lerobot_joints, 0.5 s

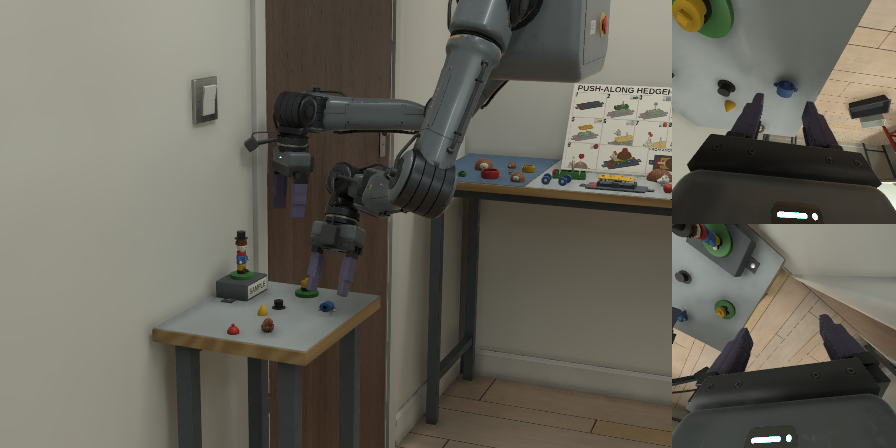R joints 32 -16 -10 62 -67 -97 -144, 527 26 149, 5 6 -100, 73 -68 0, 94. L joints 10 28 -58 100 36 -104 106, 351 219 47, 3 42 -91, -100 7 0, 55. Torso joints 559. Camera -435 2007 633, 38 -89 -23, -92 -40 0
{"right_j1.pos": 31.6, "right_j2.pos": -16.5, "right_j3.pos": -9.6, "right_j4.pos": 62.2, "right_j5.pos": -67.4, "right_j6.pos": -97.0, "right_j7.pos": -143.6, "right_grip.pos": 100, "left_j1.pos": 9.9, "left_j2.pos": 28.5, "left_j3.pos": -58.3, "left_j4.pos": 100.3, "left_j5.pos": 35.7, "left_j6.pos": -103.9, "left_j7.pos": 105.5, "left_grip.pos": 58, "t1.pos": 558.9}

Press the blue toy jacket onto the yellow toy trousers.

{"right_j1.pos": 31.6, "right_j2.pos": -16.4, "right_j3.pos": -9.6, "right_j4.pos": 62.2, "right_j5.pos": -67.3, "right_j6.pos": -96.9, "right_j7.pos": -143.6, "right_grip.pos": 100, "left_j1.pos": 7.7, "left_j2.pos": 27.0, "left_j3.pos": -56.2, "left_j4.pos": 96.3, "left_j5.pos": 35.9, "left_j6.pos": -99.2, "left_j7.pos": 103.4, "left_grip.pos": 58, "t1.pos": 558.9}
